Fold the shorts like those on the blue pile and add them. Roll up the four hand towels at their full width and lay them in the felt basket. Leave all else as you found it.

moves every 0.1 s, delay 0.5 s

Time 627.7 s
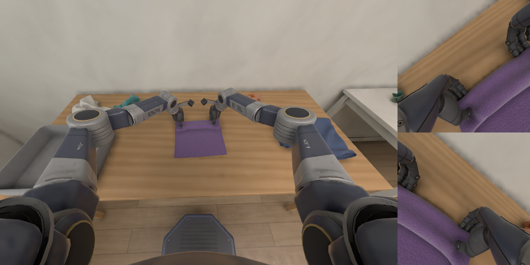C551 R521650393494597477485522596031t515524625i521570625m504571625r487568622l472570609e569573315 L473651389510597478500478403032t515476624i521430625m504429625r487431621l473430609e422573314 E500552

R500501500497500500500t501517495i500491498m500495499r500497500l500497500 L500500501497500500500t500496500i500503500m500502500r500503500l500503500
R501501501497500500500i500493498m500496499r500497500l500497500 L500500502497500500500t500491498i500506499m500503499r500504500l500503500
R500500501497499499500t501508498i500495499m500497500r500497500l500497500 L500500501497500500500t501483496i500509498m500504499l500504500
R500500500497499499500m500497500 L499500501497500500500t501484495i500509498m500505499r500503500l500503500
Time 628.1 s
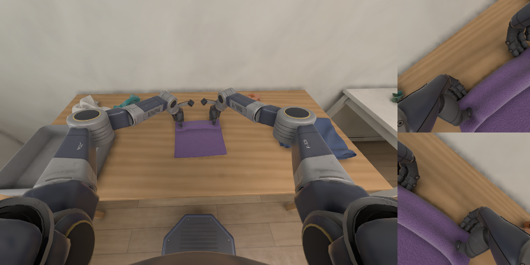C551 R521650393494597477485522596031t515524624i521569625m504569625r487569622l473571609e569573315 L473651389509597478500478402031t515476624i521431625m504430625r487431621l472429609e422573314 E500552

R500501500496500499500t500505499i499497500r500498500l500498500 L499500501496501500500t501487496r500503500l500503500
R500501500497500499500t500506498i499496499m500497499r500497500l500498500 Li499506498m500504499r500503500l500503500
Rl500497500 L500500500499500500500t500490497r500503500
R501500498500500500500t500507498i500496499m500497499r500497500 L500500499i499506498
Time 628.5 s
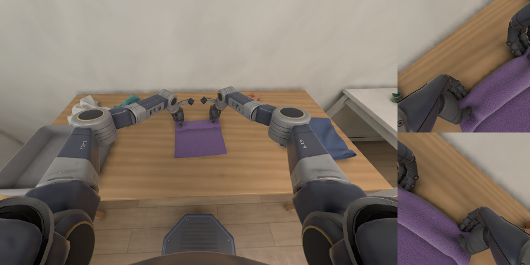C551 R521651394494596472485527595009t516539621i521561624m504565624r487564622l473566609e565574316 L473651390509596474500474404023t516472624i521435625m504433625r487436622l472434609e425574315 E500552

Rm500498500 Ll500501500
Li500507499m500503500r500501500
Ri500495499m500498500l500499500 Lt501490497
Rt500507498r500499500 Lt501489497i500507498r500501500l500501500
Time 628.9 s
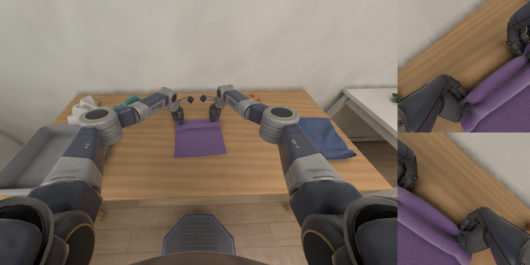C551 R521651395496594467485532594005t516540621i521559624m504562624r487561622l473563609e558574317 L473651390509594469499469405011t516464622i521440624m504437624r487440622l472438609e428574315 E500552

Rl500499500 Lt501488496i500508497m500504499r500502500l500502500
Rt500508497i500494498m500497499r500498500l500499500 Lr500503500
Rl500499500
Rt500508497l500499500
Ri499494499
hold
